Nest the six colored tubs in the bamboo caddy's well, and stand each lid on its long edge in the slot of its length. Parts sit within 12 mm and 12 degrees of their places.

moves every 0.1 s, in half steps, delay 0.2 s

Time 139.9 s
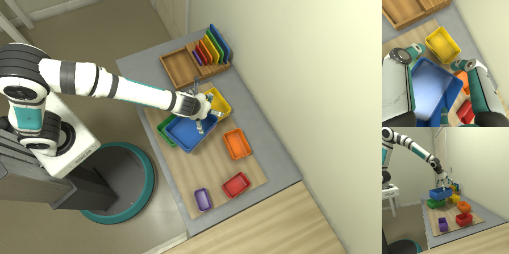C569 R519717358532587539558515420155t500426647i530491647m544561647r434585637l399471638e414608321

R452494634502450501500
R452494632502452501500
R454496632500452500500
R454494634500452500500
R454496634502450501500
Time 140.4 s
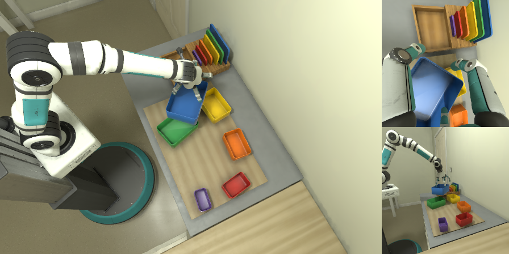C569 R506716394511587548587515452155t500426647i530491647m544561647r434585637l399471638e416610330

R455494635502450501500
R455496635502452501500
R454502634502454501500
R455514630502458501500
R458534621500466500500
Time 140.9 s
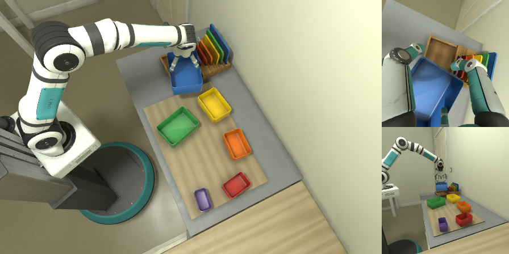C569 R493715430489587548599515495155t500426647i530491647m544561647r434585637l399471638e422618346

R461552605500476500500
R474562569502486501500
R486562535503494499500
R496546511503498499500
R500526500
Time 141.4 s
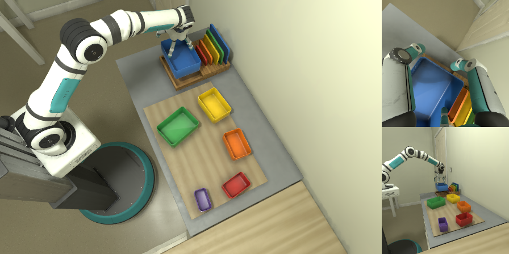C569 R484728457477587544597516519155t500426647i530491647m544561647r434585637l399471638e428634364

R502510494
hold
hold
R501498498
hold
R498502495500498500500
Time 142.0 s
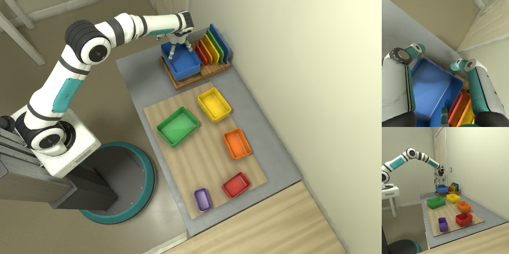C569 R483733458477586545597515520155t500426647i530491647m544561647r434585637l399471638e430637366

R496508494500496500500
R498514495
R499518497
R504518499
R506518500
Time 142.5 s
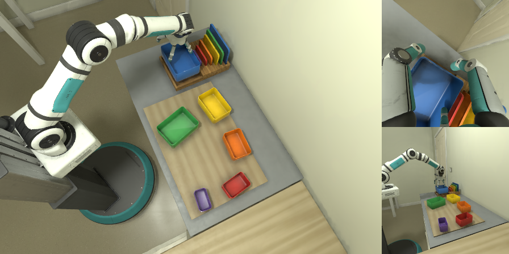C569 R483736457476586544596516521155t500426647i530491647m544561647r434585637l399471638e430638366

R506518500
R501518496
R498520493
R497520490
R498518493
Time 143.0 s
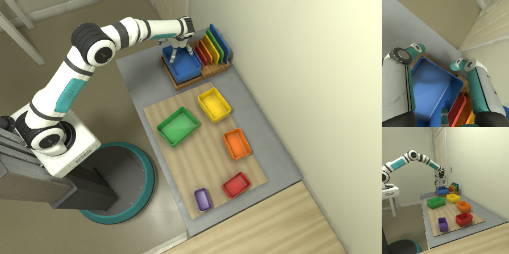C569 R484741458476586544596516521155t500426647i530491647m544561647r434585637l399471638e432641368

R500512494
R501506496
R501502496
R499500497
R499498497
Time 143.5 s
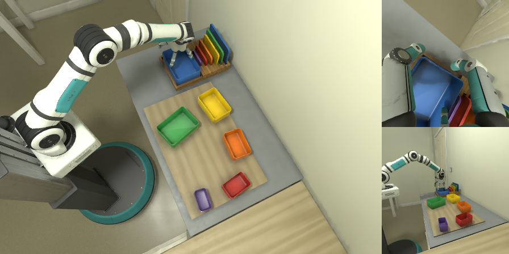C569 R484746457476586544596516521155t500426647i530491647m544561647r434585637l399471638e433643368

hold
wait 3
R500498494
hold
hold
hold
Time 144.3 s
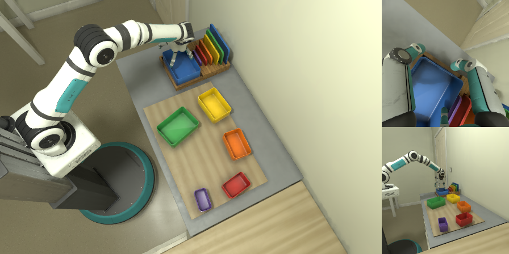C569 R484746457476586544596515521155t500426647i530491647m544561647r434585637l399471638e433643368

Rr507497504l508499505
Rr512490508l512500507
Rr510490508l510500506
R501498498r507492505l507501504
hold
hold
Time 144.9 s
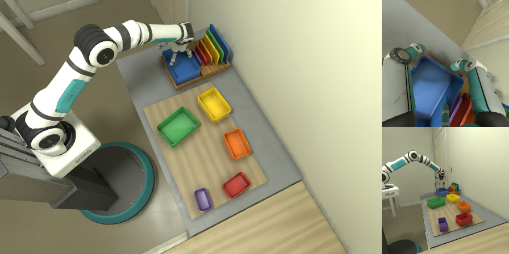C569 R484746457476586544596516521148t500426647i530491647m544561647r443578644l408471643e433643368

hold
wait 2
R499490497
R499480496
R502460482
R506446460498504499500
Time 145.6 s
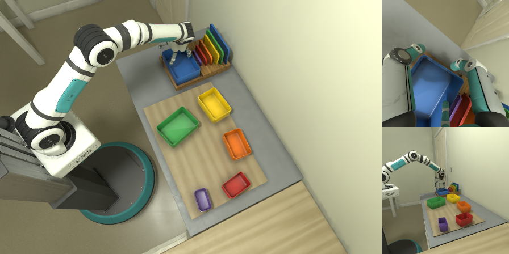C569 R484745457476586544596516521144t500426647i530491647m544561647r447574646l411471645e433643368

R512448422494518500500
R518460388492532499500
R521472367490546499500
R520482363488558498500
R520486363488562498500
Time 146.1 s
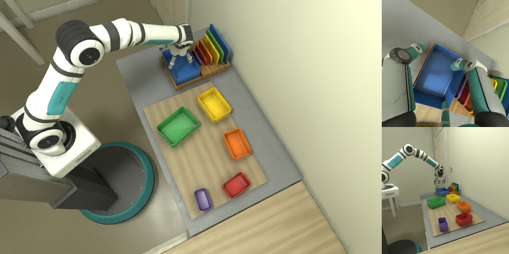C569 R488734438484588544599515504144t500426647i530491647m544561647r447574646l411471645e429630358

R522488362492564497500
R522490362497564497500
R521490361499566496500
R521492361501566496500
R521494361506564496500
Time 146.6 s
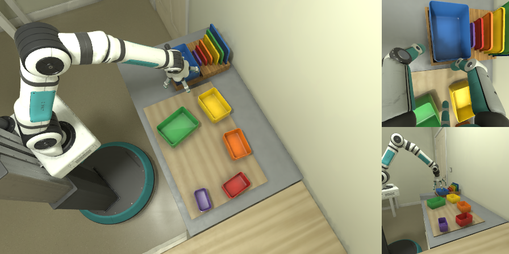C569 R494731402511591540585513449144t500426647i530491647m544561647r447574646l411471645e418613339

R522500364508556494500
R522506370508548494500
R518518394506534496500
R512524422503518497500
R507524456
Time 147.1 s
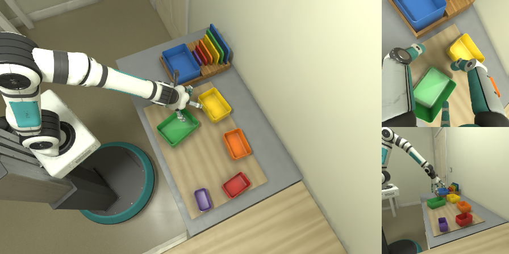C569 R501731367534587535550515415144t500426647i530491647m544561647r447574646l411471645e409606326

R502518482500502500500
hold
R500502500
hold
hold
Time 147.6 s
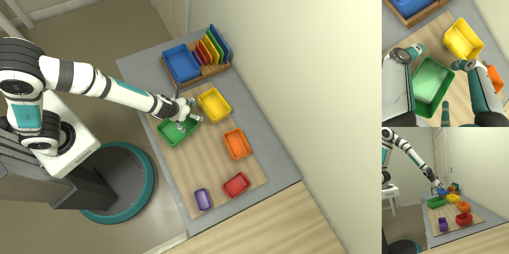C569 R502736359536587534545516412144t500426647i530491647m544561647r447574646l411471645e411607323

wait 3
R498498499
hold
hold
R498500499r502497500l506502502
Rl505502501
Rr502497500l505502501
Rr503496501l505502501
Rr503495501l505502501
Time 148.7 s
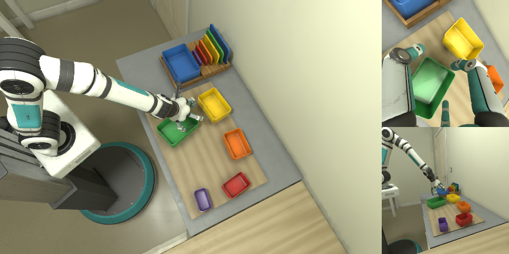C569 R502736359536587534546516412142t500426647i530491647m544561647r448572646l415472646e412607323

Rr503495501l505502501
Rr502496500l505501500
hold
Rr501499500
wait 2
R498512499
R497526501
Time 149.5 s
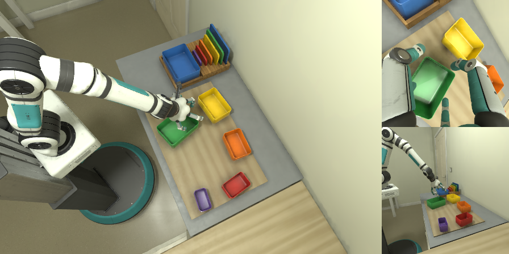C569 R502736359536587534546516412137t500426647i530491647m544561647r453565647l424475647e412607323

R497534501
R500536500
R499534497
R499528497
R499520497
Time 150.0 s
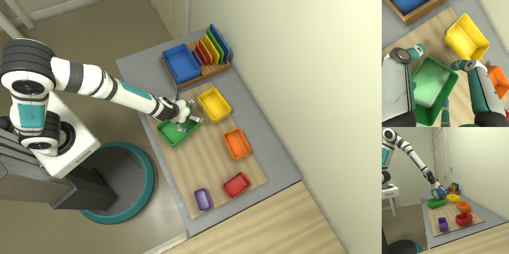C569 R502743359536587534546516412137t500426647i530491647m544561647r453565647l424475647e417610325

R498512499
R498504499
hold
hold
Rr498503501l498500501
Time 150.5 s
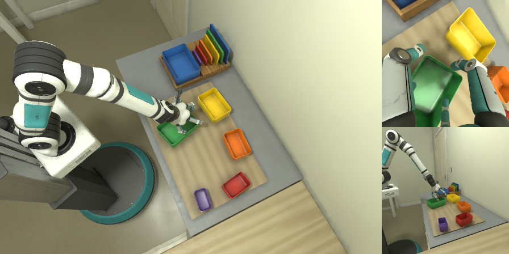C569 R502748359536587534546516412137t500426647i530491647m544561647r453565647l424475647e420612325

Rl497499501
Rr498503500l497499501
Rr497505499l495499500
Rr496505499l494498499
Rl494498499
Rr496505499l493497498
Rr496507497l492496497
Rr496511495l489493495
Rr497514493l488491493
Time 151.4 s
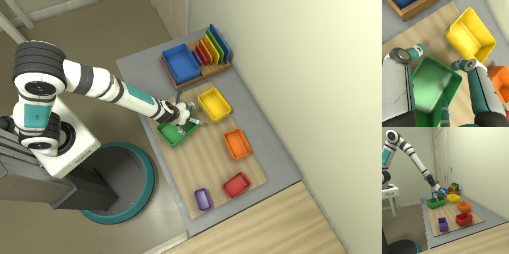C569 R502748359536587534546516412143t500426647i530491647m544561647r447571647l416474647e420612325

Rr499516493l488488492
Rr501517493l492486493
hold
R498492499
R500478500
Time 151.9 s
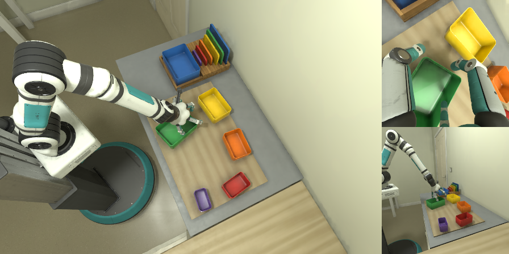C569 R502748359536587534545516412144t500426647i530491647m544561647r443572646l412475646e420612325

R499450508501498498500
R494426523501494498500
R486418559501480498500
R482422593499462497500
R480438620499448497500
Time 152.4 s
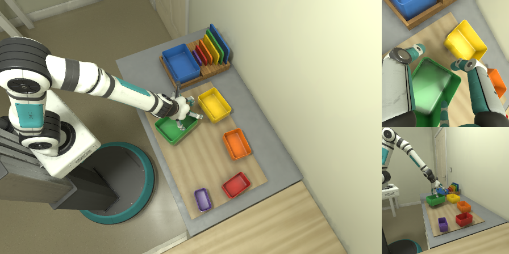C569 R502737363536586536549516414145t500426647i530491647m544561647r443572646l412475646e414608325

R480454631501442498500
R478468636501438498500
R478474638503436497500
R478476638503436497500
R478476638503436497500
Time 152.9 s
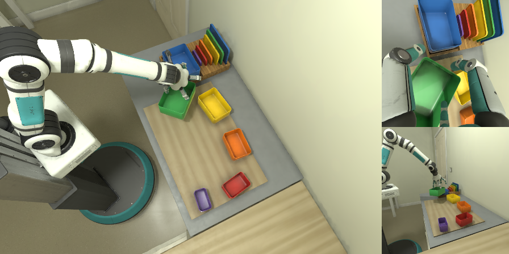C569 R495724397517586548584513448145t500426647i530491647m544561647r443572646l412475646e410608331

R478478638505436498500
R478480636505438498500
R479488634505446498500
R479496628504456499500
R482512602503472499500
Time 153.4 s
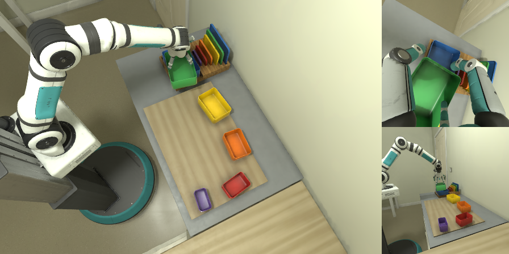C569 R489718434489585552599511502145t500426647i530491647m544561647r443572646l412475646e420617346

R486524571503486499500
R492524535
R497518509
R501508496502500501500
hold
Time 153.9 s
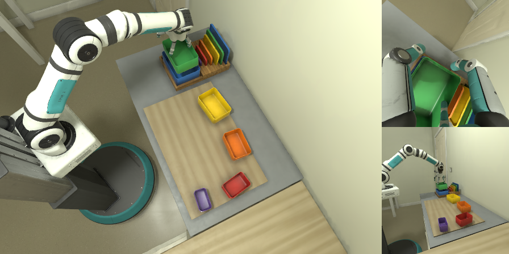C569 R485723454480584550597511520145t500426647i530491647m544561647r443572646l412475646e426629360

hold
hold
hold
hold
R499496496
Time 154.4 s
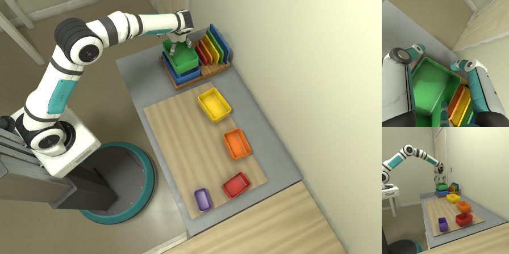C569 R485724454480584550597511521145t500426647i530491647m544561647r443572646l412475646e427630360

hold
hold
hold
R499504496501500498500
R499508497
